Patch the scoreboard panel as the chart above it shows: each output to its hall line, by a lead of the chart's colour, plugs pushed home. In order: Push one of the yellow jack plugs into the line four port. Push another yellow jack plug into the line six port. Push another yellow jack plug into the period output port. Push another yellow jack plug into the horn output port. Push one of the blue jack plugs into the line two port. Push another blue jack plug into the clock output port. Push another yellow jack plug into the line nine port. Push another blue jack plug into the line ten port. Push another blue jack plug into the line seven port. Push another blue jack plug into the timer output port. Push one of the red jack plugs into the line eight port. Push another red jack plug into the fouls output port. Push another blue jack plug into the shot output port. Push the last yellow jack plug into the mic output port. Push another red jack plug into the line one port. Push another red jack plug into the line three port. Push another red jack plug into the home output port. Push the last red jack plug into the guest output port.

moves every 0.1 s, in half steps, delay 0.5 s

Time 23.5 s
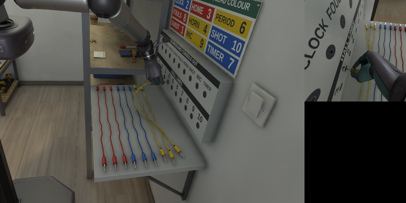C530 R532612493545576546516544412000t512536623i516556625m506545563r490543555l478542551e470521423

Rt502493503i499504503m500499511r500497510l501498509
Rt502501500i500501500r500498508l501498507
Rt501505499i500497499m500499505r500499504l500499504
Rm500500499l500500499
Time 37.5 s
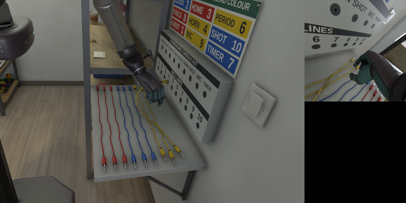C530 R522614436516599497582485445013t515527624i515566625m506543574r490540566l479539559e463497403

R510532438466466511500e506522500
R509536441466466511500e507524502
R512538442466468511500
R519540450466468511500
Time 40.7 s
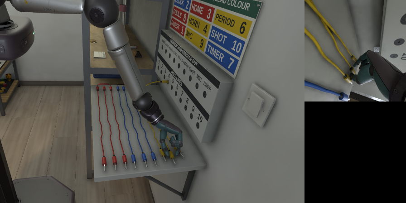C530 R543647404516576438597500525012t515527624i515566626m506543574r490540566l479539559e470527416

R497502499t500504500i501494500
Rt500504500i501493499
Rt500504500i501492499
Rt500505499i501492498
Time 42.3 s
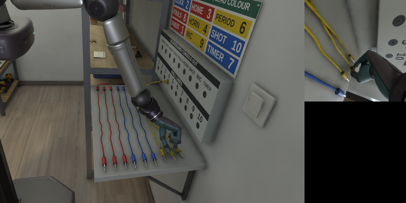C530 R541641404519575437595502531001t515534624i517557626m506543567r490540560l479540554e470519415

R438452501483458511500t504530487i506470485m500501499r500501499l500501499
R439454502485458510500t505533485i507467482r500502499
R439454504485456510500
R447458512485456510500t504529487i506470485
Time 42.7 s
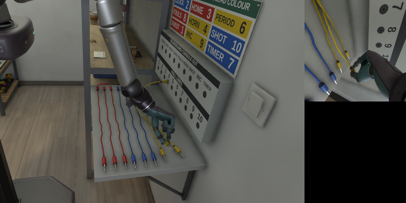C530 R532630404530571437586509550002t515534624i516557626m507544564r490541557l479541552e467505410

R457460523482458509500t505531486i507468484e477448496
R473466541482458509500t504529487i506470485
R488470556482458509500t503521492i504477490m500501499r500500499
R500474571482458509500t502515495i503483493l500501499
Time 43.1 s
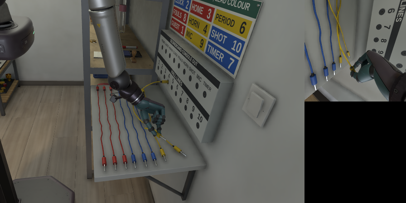C530 R522622405541568439570519569002t515534624i516557626m507545563r490543556l478542551e463494406

R506478581480458510500
R509482589480458510500
R512482592480460510500i503483494l500500501
R514486596480460510500
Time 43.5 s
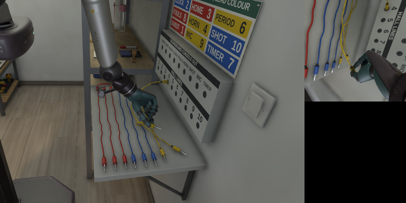C530 R517616411552564444550530581002t515534624i516557626m507545563r490543556l478542551e460486407

R516486597480460510500
R517492603480460510500
R519496604478460511500
R523500607478460509500
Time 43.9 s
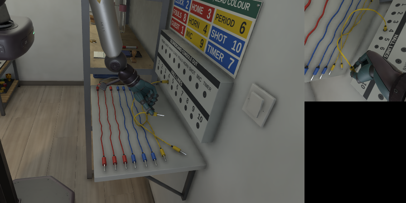C530 R519613425562561451527542587003t516533624i516557626m507546562r490543555l478542550e459482418

R527504603480462508500
R530506593483468507500
R532508576485474506500
R529508553491482504500t503519493i503480491m500499501r500500501
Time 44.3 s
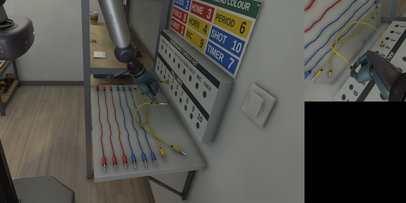C530 R523611443569560459504554584003t516534624i516557626m507546562r490543555l478542551e459481431

R522506534494488502500t503517494i503481492
R513502516t502516495i503483494
Ri503484494
hold
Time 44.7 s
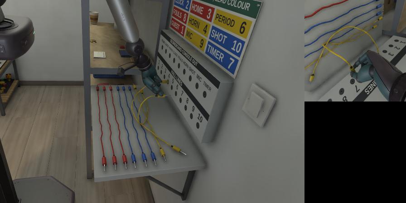C530 R529613461574559467484563576003t516534624i516557626m507546562r490543555l478542551e459484443

R499498498
hold
hold
R503498501499500503500
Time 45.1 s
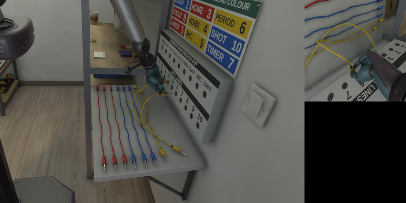C530 R532613464575559469480564574003t516533624i516557626m507545563r490543556l478542551e459487444

R509498505498500505500
R516498507498500507500
R522500506
R523500504499500503500
R523498504
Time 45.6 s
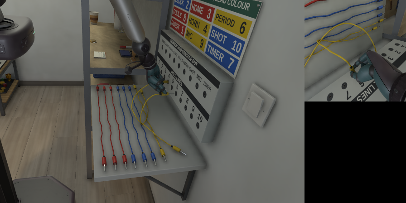C530 R532613464575559469480564574003t516533624i516557626m507545563r490543556l478542551e460487444

R521496505
R519496503
R516496502
R513498501t501520493i503480492
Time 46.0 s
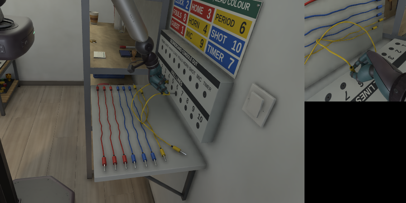C530 R535613465573561468478564573003t516533624i516557626m507545563r490543556l478542551e461489443

Rt502523491i504477490
Rt502526489i505474488
R506496498t502529487i506471486
Rt502532485i506469483
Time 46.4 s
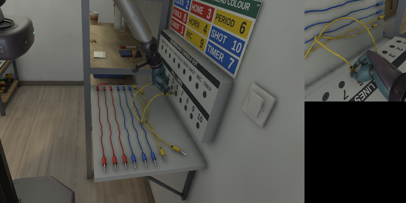C530 R538613466573561468478565573003t516533624i516557626m507545563r490543556l478542551e462491443

Rt503533484i507467482
hold
R504498499t501517494i503482493
R501498497t500499500i499500500
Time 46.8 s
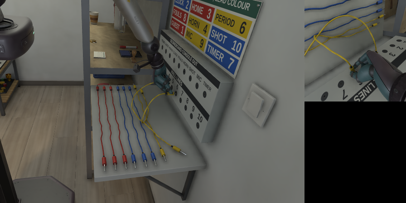C530 R539613467572561468478565573002t517534624i516557626m507545563r490543556l478542551e462492443

R499500496t500498500i499502500
R493500492t500496500i499504500
R480500488t499494500i499508499m500500502r500499502l500499501
R464498484t498494500i499508499m500500504r500500504l501498504
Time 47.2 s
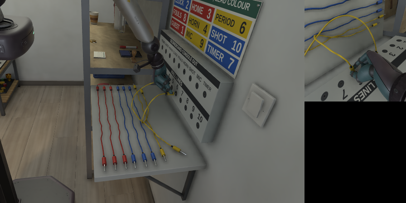C530 R539613466572561468478565573002t517534624i516557626m507545563r490543556l478542551e462492443

R461496487t498499500i499504499m500499504r500499505l501499503
R471498492m500499507r500499503l501498505
Ri500499500m500500504r500497504l500500503
Ri500499500m499501504l500500502
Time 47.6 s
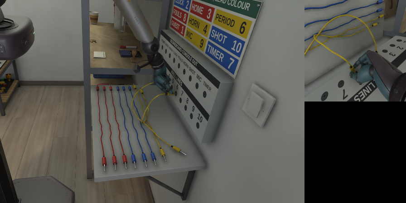C530 R538614466573561468478565573009t517529624i515562626m507545563r490543556l478542551e462491443

Rm499500502r500499503l500500502
Rm500500502r500500502
Rt500504500i500496500m500500503r500501502l501499502
hold
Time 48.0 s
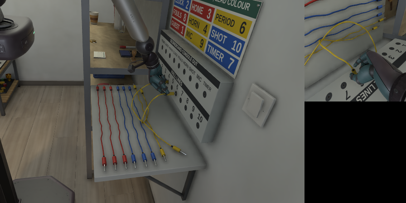C530 R533613464573561468478565573012t515528624i515566625m507544570r490541562l478540557e460488443

Rt500504500i501496500r500500501
Rt500504500i501495500
Rt500504500
Rt500504500i500496500
Rt500504500i500496500
